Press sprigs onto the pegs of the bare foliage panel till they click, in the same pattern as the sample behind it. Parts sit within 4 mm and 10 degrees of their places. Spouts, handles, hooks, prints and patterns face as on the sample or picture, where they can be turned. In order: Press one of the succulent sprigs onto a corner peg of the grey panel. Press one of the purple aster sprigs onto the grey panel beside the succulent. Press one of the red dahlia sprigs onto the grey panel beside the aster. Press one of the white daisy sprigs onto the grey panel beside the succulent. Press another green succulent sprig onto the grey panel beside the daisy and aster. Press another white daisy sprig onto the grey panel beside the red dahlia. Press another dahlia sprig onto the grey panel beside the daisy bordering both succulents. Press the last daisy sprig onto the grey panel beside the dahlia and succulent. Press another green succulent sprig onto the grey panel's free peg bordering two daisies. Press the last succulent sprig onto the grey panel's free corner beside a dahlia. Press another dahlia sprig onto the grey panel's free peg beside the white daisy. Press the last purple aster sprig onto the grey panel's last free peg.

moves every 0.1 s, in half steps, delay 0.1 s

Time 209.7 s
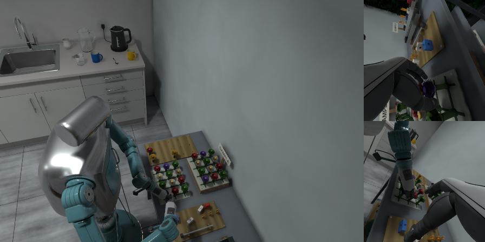C545 R508812389502597526509474596096t515488623i521606624m504606625e449780314 L500844433527586543419497558052t515487624i521420626m504420625e437803493

L504494506470498513500
L502496502482498507500
hold
L500500500500500500500
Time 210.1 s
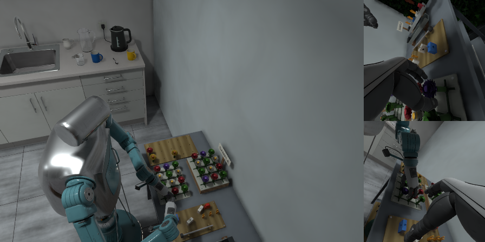C545 R508812389502597526509474596096t515488623i521606624m504606625e449780314 L500843433521593531418500557052t515487624i521420626m504420625e436803497

L500502500t500497500i500503499m500502500
Lt500495500i500505499m500504500
Li500505500m500504500
Lt500496500i500504500m500505500
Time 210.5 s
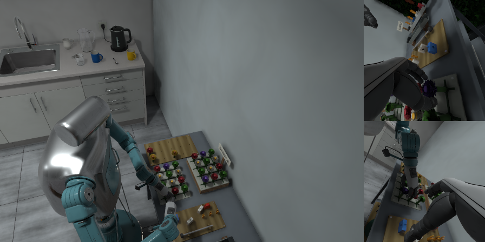C545 R508812389502597526509474596096t515488623i521606624m504606625e449780314 L500843433522593531418500557044t515483624i521424625m504423625e436803497

Lt500496500i500504500m500504500
Lt500501500i500505500m500504500
Li500499500m500504500
Li500499500m500504500
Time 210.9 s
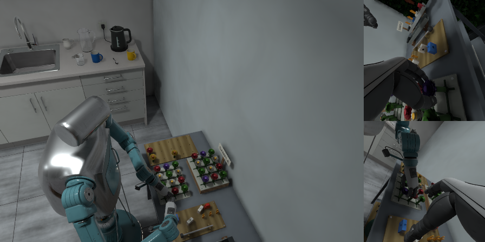C545 R508812389502597526509474596096t515488623i521606624m504606625e449780314 L500843433522593531418500558041t515484624i521426625m504428625e436803497

Lm500504500
Lt501494500i500504500m500501500
Lt501481497i500513498m500504499
Lt502469492i500520495m500508497
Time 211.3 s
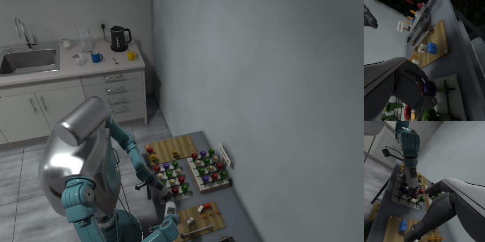C545 R508812389502597526509474596096t515488623i521606624m504606625e449780314 L500843433522593531418500558038t515482624i521428625m504429625e436803497

Lm500509496
Lt502477495i499515496m500510497
hold
Lm501509498
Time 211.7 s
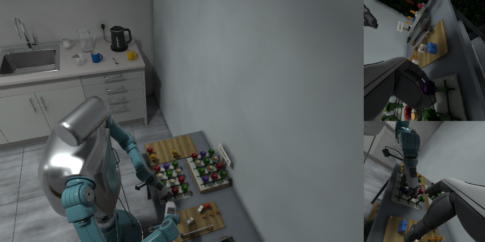C545 R508812389502597526509474596096t515488623i521606624m504606625e449780314 L500843433522593531418500558036t515481624i521428625m504430625e436803497

hold
hold
L500508500
L500514500
L498518500t502475493i499516496m500509497
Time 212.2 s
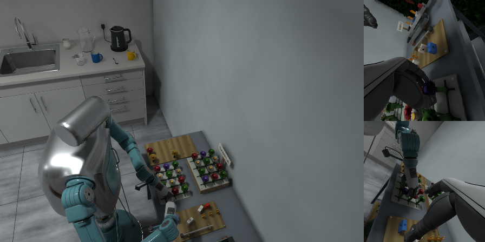C545 R508812389502597526509474596096t515488623i521606624m504606625e449780314 L500844433522592531418500558036t515481624i521429625m504430625e436803497

L498522502t503472492i499518496m500510497
L500522502t504468491i500519495m500511497
L500518504t505466490i500520494m501511497
L500504504
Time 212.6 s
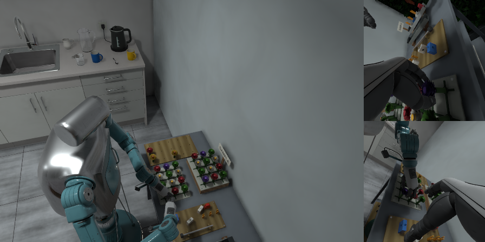C545 R508812389503597526509474596096t515488623i521606624m504606625e449780314 L500844433523592531418501557036t513481624i521430625m503431625e436803497

L500492504
L500492502
L500492502t503470492i499518495m500510497
Lt502469490i499519494
